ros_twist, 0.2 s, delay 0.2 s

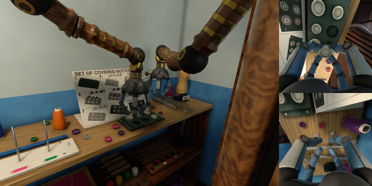R 703 -301 99, 0 0 -100, 75 -66 1, 36, tips 0 -28 179, 28 0 179, 0 28 179, -28 0 179. L 531 -33 76, -1 0 -100, -41 -91 0, 43, tips 0 31 179, 31 0 179, 0 -32 179, -31 0 180. Base. Camera -100 281 392, 84 -45 -29, -46 -89 4

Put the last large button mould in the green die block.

right_twist: {linear: {x: 0.000, y: -0.003, z: -0.001}, angular: {x: 0.01, y: 0.00, z: 0.00}}
right_gripper: {position: 0.037}
right_thumb: {thumb_x: 0.000, thumb_y: 0.000, thumb_z: 0.000}
right_index: {index_x: 0.000, index_y: 0.000, index_z: 0.000}
right_middle: {middle_x: 0.000, middle_y: 0.000, middle_z: 0.000}
right_ring: {ring_x: 0.000, ring_y: 0.000, ring_z: 0.000}
left_twist: {linear: {x: -0.010, y: -0.110, z: -0.054}, angular: {x: 0.02, y: 0.01, z: 0.01}}
left_gripper: {position: 0.029}
left_thumb: {thumb_x: 0.000, thumb_y: 0.000, thumb_z: 0.000}
left_index: {index_x: 0.000, index_y: 0.000, index_z: 0.000}
left_middle: {middle_x: 0.000, middle_y: 0.000, middle_z: 0.000}
left_ring: {ring_x: 0.000, ring_y: 0.000, ring_z: 0.000}
cmd_vel: {linear: {x: 0.000, y: 0.000}, angular: {z: 0.00}}
